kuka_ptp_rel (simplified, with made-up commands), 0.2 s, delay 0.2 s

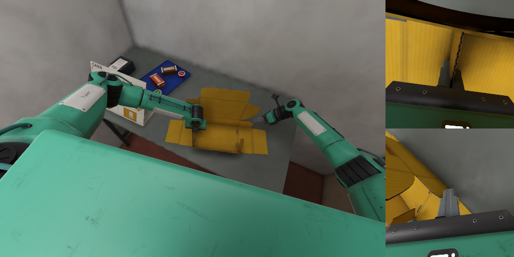R joints 47 28 -64 50 102 -63 -49, 670 -192 63, -2 64 -77, 77 -49 -42, 0. L joints 62 25 -109 84 54 -57 84, 548 120 16, 15 2 -99, 15 -99 0, 2. Torso joints 844. Base. Camera 118 17 817, 47 13 -87, 27 -96 0

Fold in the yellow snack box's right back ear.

R: PTP_REL {A1 1.40, A2 1.47, A3 -5.80, A4 9.80, A5 -13.70, A6 3.44, A7 22.87}
L: PTP_REL {A1 -0.01, A2 -0.02, A3 0.01, A4 -0.18, A5 0.16, A6 0.10, A7 -0.19}
L: GRIP(0.0)
SET_base({forward 0.1, left 0.1, turn_left 0.07})
